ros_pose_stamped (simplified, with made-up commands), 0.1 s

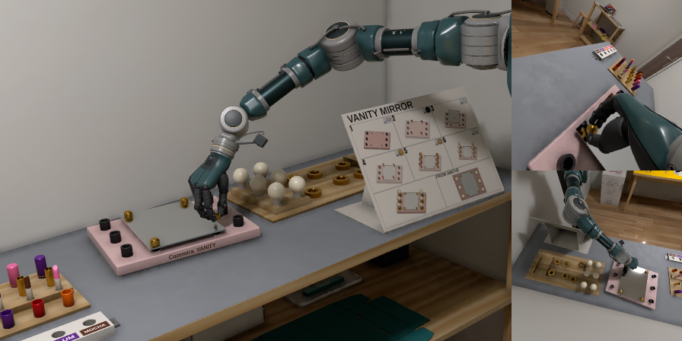R 536 -551 78, 0 0 -100, 97 22 0, 14, tips 16 29 125, 24 58 126, 6 58 125, -10 41 59, -22 41 53. Base. Camera 1253 727 677, -52 -79 -32, -82 57 -7
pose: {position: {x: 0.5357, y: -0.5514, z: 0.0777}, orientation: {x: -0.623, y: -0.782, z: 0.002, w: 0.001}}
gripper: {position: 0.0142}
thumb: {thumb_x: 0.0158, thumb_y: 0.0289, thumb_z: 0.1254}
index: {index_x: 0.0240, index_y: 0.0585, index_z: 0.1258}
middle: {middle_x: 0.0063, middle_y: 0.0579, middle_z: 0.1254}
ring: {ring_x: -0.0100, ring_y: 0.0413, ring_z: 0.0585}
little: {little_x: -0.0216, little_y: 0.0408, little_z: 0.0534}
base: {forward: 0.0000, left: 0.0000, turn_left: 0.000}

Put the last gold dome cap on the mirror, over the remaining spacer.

pose: {position: {x: 0.5364, y: -0.5510, z: 0.0752}, orientation: {x: -0.623, y: -0.782, z: 0.002, w: 0.001}}
gripper: {position: 0.0000}
thumb: {thumb_x: 0.0167, thumb_y: 0.0390, thumb_z: 0.1232}
index: {index_x: 0.0225, index_y: 0.0523, index_z: 0.1239}
middle: {middle_x: 0.0061, middle_y: 0.0545, middle_z: 0.1233}
ring: {ring_x: -0.0101, ring_y: 0.0415, ring_z: 0.0582}
little: {little_x: -0.0211, little_y: 0.0408, little_z: 0.0534}
base: {forward: 0.0000, left: 0.0001, turn_left: 0.000}
